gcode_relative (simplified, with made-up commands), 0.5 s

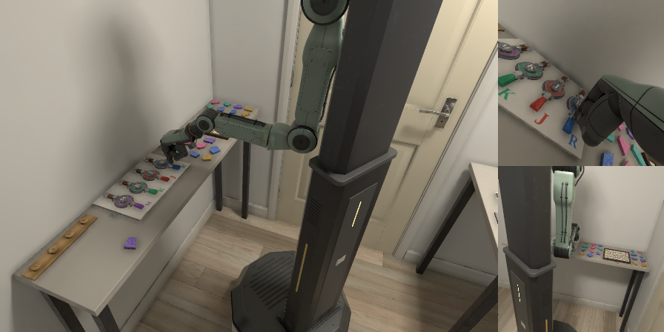R 471 321 38, 14 10 -98, 79 59 17, 0, tips 27 53 96, 23 57 149, 8 52 90, -13 48 80. Base. Camera -522 680 787, 64 -48 -60, -58 -81 3

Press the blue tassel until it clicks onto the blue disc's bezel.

G91 G1 X-1.2 Y-0.9 Z-18.5
M100 (index) 0.7 -1.0 0.6
